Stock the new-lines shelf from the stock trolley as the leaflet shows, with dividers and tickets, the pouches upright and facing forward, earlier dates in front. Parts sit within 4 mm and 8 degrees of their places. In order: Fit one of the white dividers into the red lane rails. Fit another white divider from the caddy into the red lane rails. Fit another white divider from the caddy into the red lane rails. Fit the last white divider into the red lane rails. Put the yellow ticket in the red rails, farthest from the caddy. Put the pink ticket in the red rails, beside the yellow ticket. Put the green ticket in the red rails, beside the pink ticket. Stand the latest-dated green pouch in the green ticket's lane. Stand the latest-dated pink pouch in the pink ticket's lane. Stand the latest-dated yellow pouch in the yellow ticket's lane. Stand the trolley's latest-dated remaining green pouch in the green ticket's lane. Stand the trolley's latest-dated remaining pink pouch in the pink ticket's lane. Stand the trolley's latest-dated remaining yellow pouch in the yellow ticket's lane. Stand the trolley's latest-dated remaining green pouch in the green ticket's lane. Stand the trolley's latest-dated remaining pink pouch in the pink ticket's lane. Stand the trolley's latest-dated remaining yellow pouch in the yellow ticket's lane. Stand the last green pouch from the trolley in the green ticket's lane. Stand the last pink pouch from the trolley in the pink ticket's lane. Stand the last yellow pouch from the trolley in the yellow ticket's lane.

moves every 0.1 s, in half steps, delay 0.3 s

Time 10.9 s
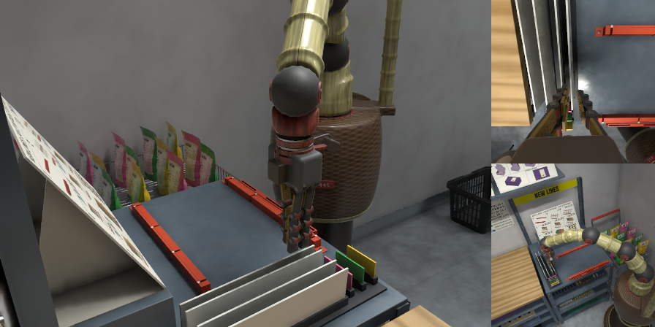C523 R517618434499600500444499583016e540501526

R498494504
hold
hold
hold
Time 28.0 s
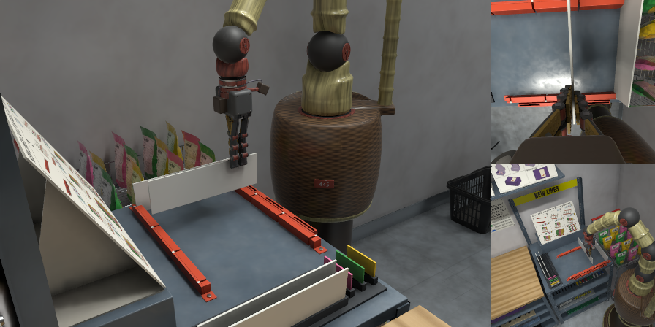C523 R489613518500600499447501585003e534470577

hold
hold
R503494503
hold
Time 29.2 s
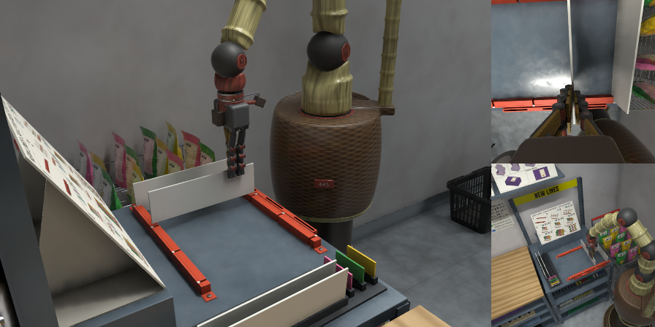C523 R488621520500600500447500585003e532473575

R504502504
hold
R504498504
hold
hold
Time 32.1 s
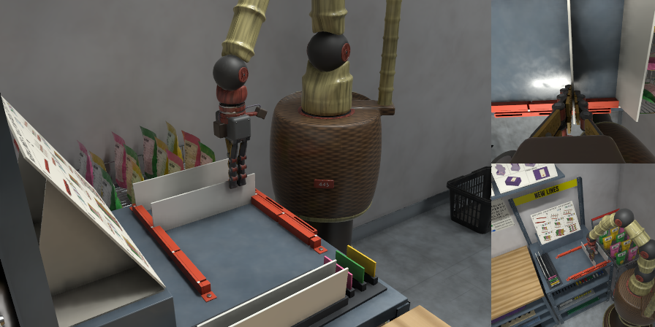C523 R488628520500600500447500585003e529476571

hold
hold
hold
hold
R503484503
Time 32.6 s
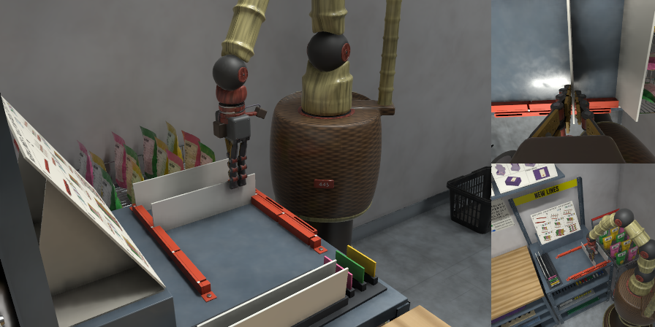C523 R488628520500600500447500585017e529476571

R503460503
R507438488
R518432461
R526446429
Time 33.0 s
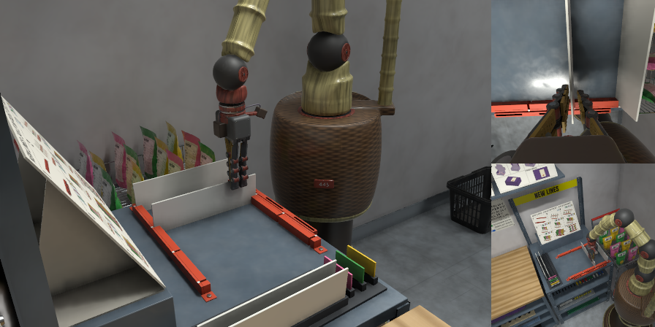C523 R488625520500600500447500585017e530474573

R534472405
R537492394
R539498392
R539496395499498499500
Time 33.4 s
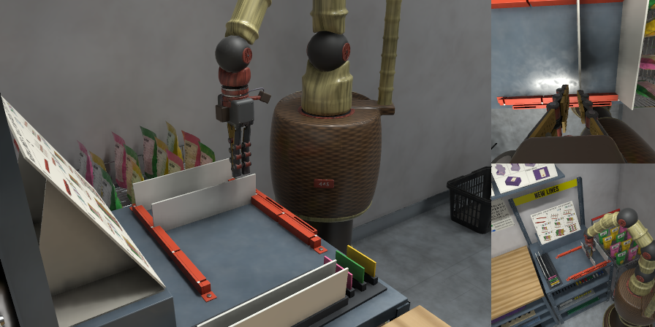C523 R492615511500600500447500585017e534472571

R540496397
R542496395497498500500
R540496394
R539498392
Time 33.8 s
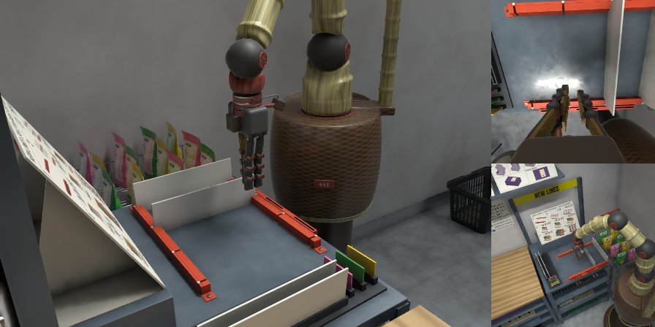C523 R500615488500600501446499584017e536477558

R537498394
R539498395499498499500
R539494395
R539496395497498500500
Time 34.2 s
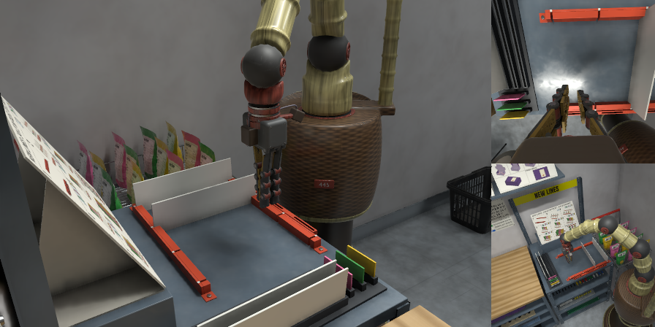C523 R508615466500600501446499584017e538485545

R537496394
R539498395
R537498397
R531504410
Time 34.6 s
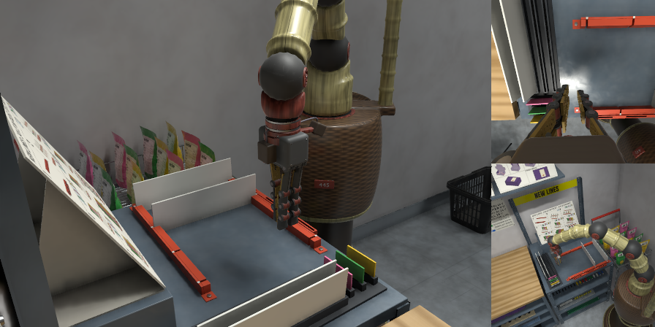C523 R516615442500600501445499584017e540495531

R525512433
R514516462
R505508487
hold
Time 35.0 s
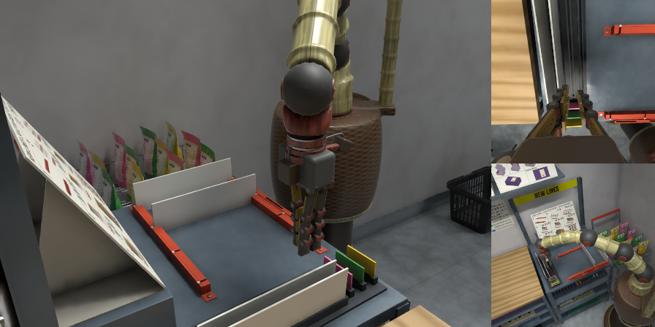C523 R523616424500600501445499584017e543508519

hold
hold
hold
R499498501500498500500
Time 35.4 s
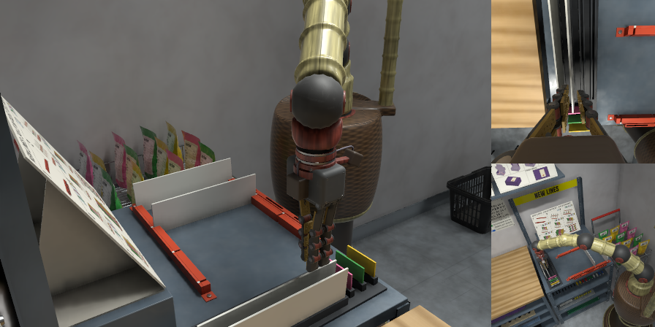C523 R524618421500600500445500584017e543510518

R499506501
R499522501
R500536503
R499540501
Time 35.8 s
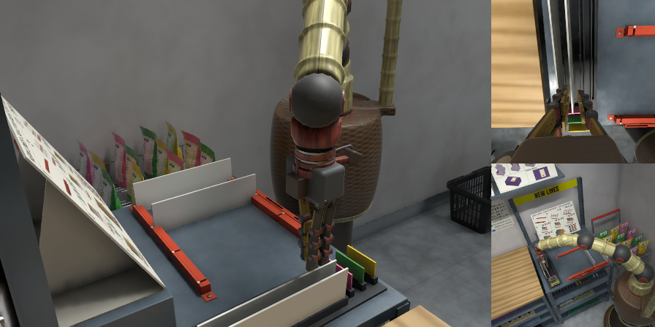C523 R524619421500600500444500583017e543510518

R500532503
R498516504
hold
hold
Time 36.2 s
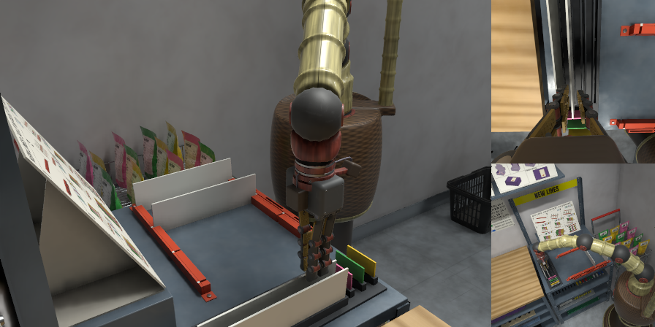C523 R524626420500600500444500583017e543514516

R500496503500500500483
hold
hold
hold
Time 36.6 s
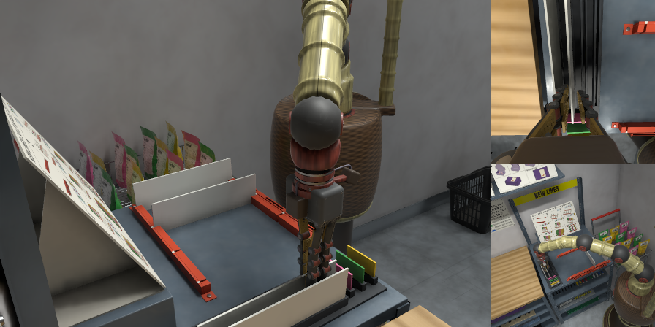C523 R524627421500600500444500583017e543514516

hold
hold
hold
hold
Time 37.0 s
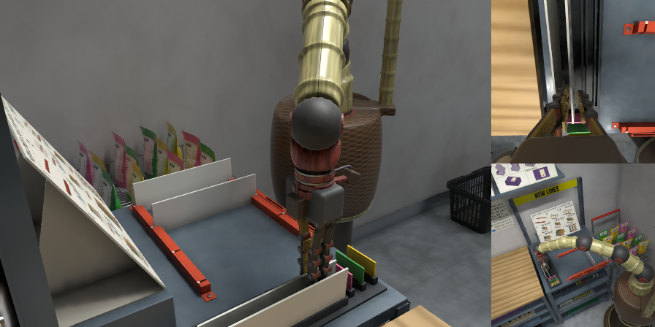C523 R524627420500600500444500583008e543515516

hold
hold
R498484504
R498460504
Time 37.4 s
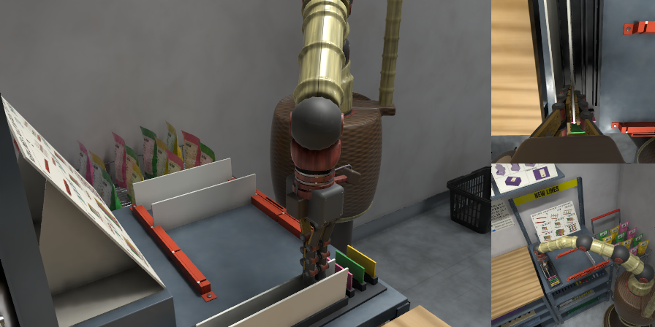C523 R524627420500600500444500583003e543515516

R497432508
R495410518
R489420543
R479450574
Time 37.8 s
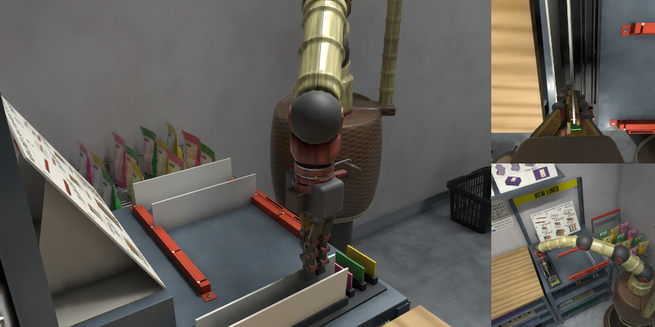C523 R524621421500600500444500583003e543511518

R471484601500502500500
R468496609
R470496608
R470498608503502500500
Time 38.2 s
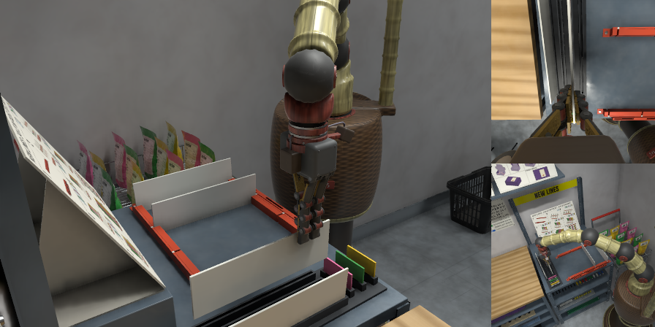C523 R520611436500600499445501583003e542497529

R472498608
R472496608503502500500
R471496607
R470496608501502501500
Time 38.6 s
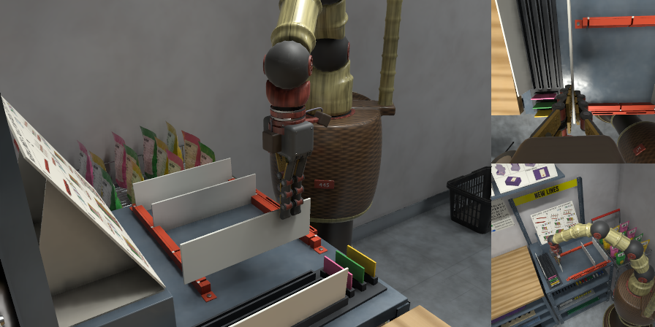C523 R514611458500600499446501584003e540485542

R471498609
R471496607500502500500
R474508595
R481528573
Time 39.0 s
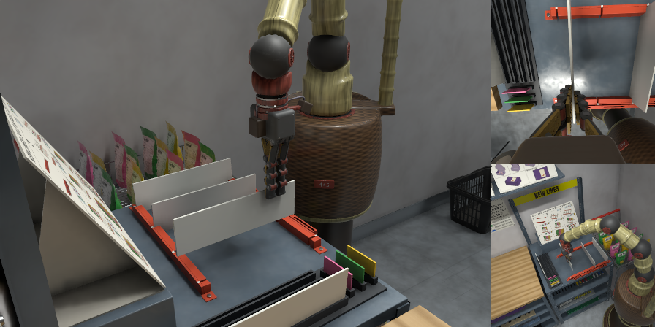C523 R509611477500600499447501584003e539477556

R489544546
R495546521
R500534506
R501514501
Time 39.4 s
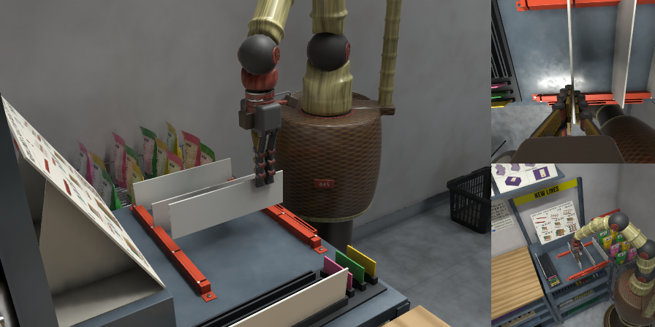C523 R504616492501600499447501585003e538475563

hold
hold
hold
R503498503
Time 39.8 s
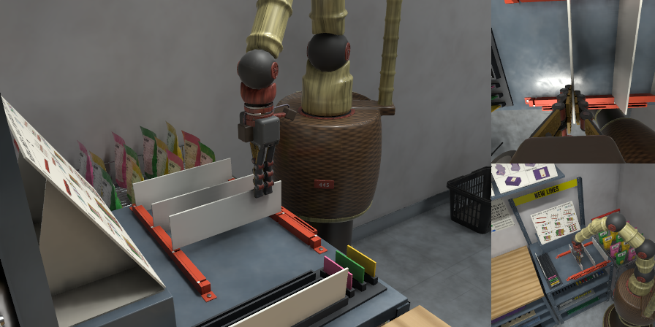C523 R504621493500600500447500585003e537477561

R507500504
hold
hold
R500496503
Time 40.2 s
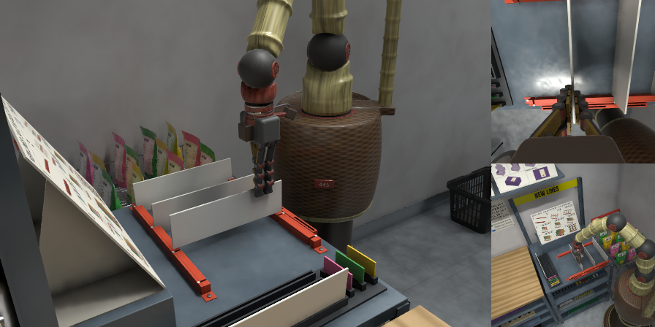C523 R505621493500600500447500585003e537477561

hold
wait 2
R501500501
R501504501
R501506501
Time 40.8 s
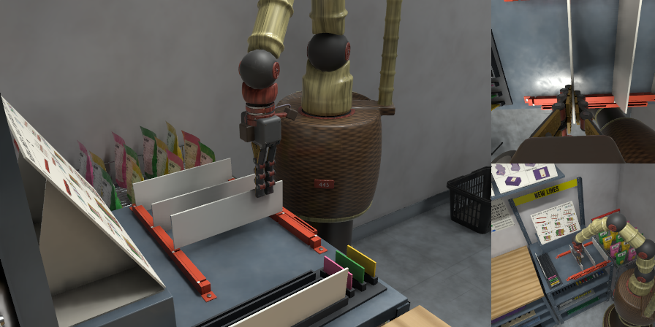C523 R505621494501600500447500585003e537477561

R501504501
R500504503
R500506503
R500510503
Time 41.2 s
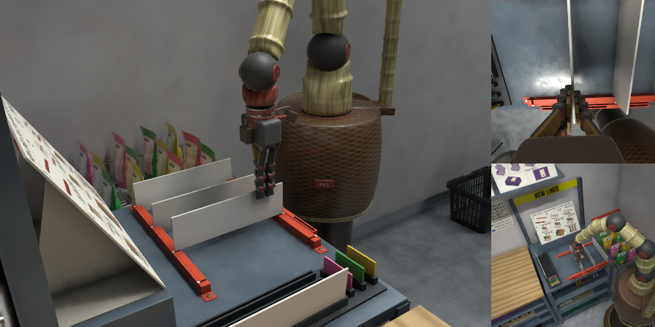C523 R505623493501600500447500585003e536478560

R501514501
R501518501
R501520501
hold
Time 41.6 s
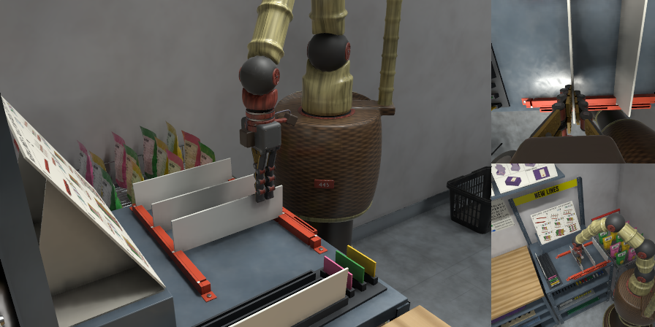C523 R505626494501600500447500585003e536479559

R501502501
hold
hold
R500500503500502500511
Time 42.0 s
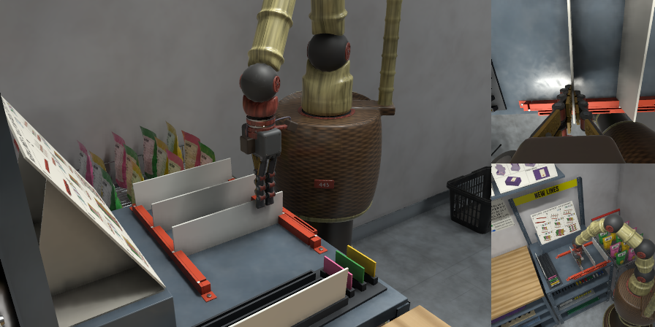C523 R505628493500600500447500585003e535480557

hold
hold
hold
hold
hold
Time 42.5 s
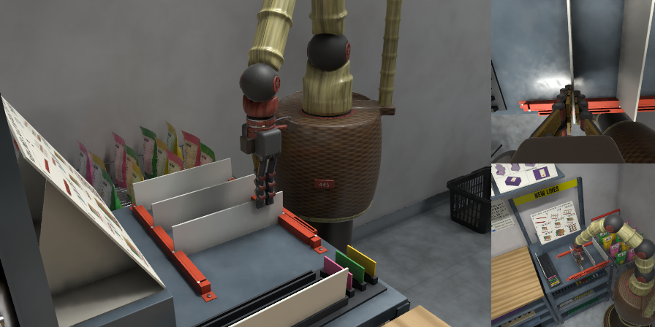C523 R505628494500600500448500585005e535480557

hold
hold
R501482501
R501458501
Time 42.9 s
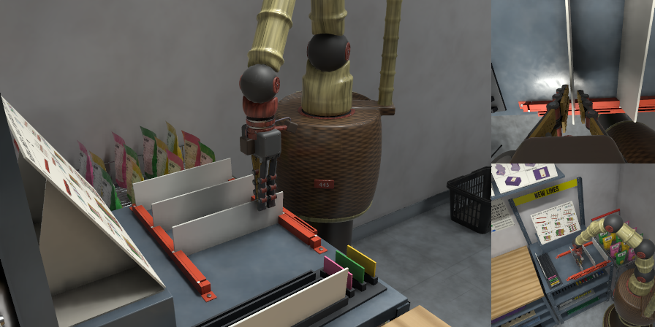C523 R505629494500600500448500585017e535480557

R505438487
R513430461
R522444430501498501500
R529470405
R532492394
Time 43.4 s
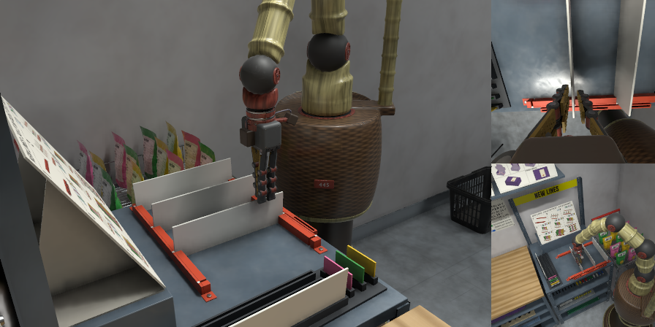C523 R506619490500600499448501585017e538477560

R532498391499498499500
R532498391499498499500
R532496394
R533496392497498500500
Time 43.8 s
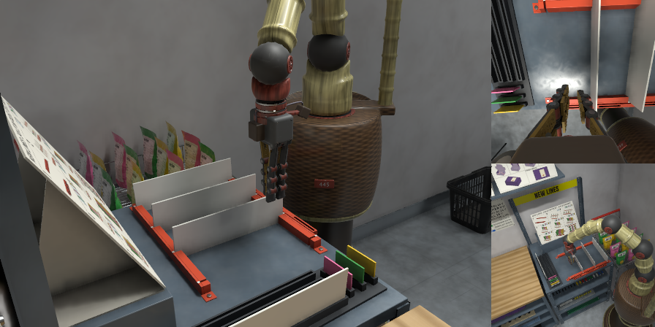C523 R511615472500600501447499585017e540482549

R533496392497498500500
R532496391
R530496392497498500500
R530498392
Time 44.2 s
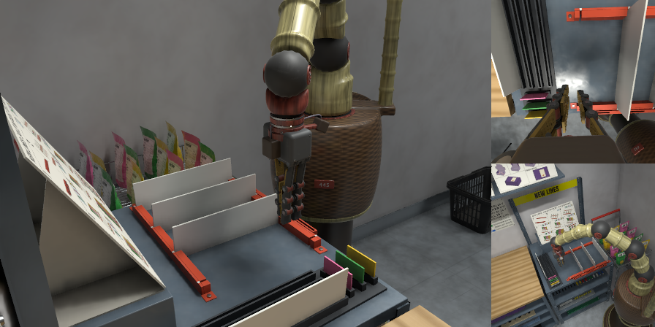C523 R518615450500600501446499584017e541492535

R532498394
R527504409
R519514433
R511516462
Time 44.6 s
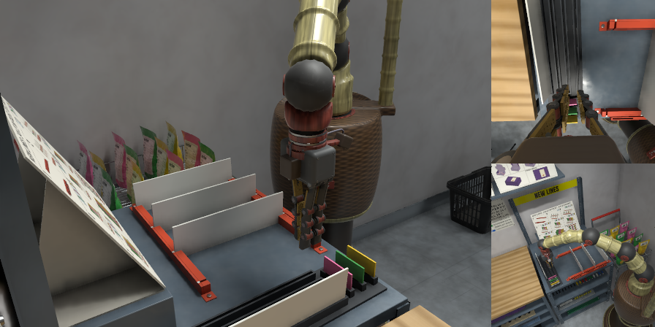C523 R524615427500600501445499583017e544506521

hold
R499496501
R497496506
hold
